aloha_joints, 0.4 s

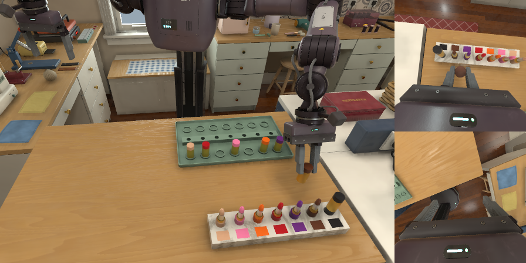R joints -16 140 24 106 -73 45 132, 445 -322 1184, 0 0 -100, 0 -100 0, 110. L joints 110 62 -117 81 -59 -6 -54, 631 453 1027, 45 14 -88, 29 -96 0, 25. Torso joints 771. Base. Camera 1072 242 1500, -74 -13 -66, -18 98 1
[1.913, 1.075, -2.040, 1.407, -1.025, -0.104, -0.949, 0.22, -0.282, 2.445, 0.425, 1.857, -1.270, 0.784, 2.305, 1.00, 0.771, 0.000, 0.000, 0.000]

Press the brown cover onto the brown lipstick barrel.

[1.865, 0.914, -2.064, 1.062, -0.974, 0.054, -1.071, 0.00, -0.278, 2.444, 0.425, 1.860, -1.272, 0.785, 2.305, 1.00, 0.770, 0.000, 0.000, 0.000]
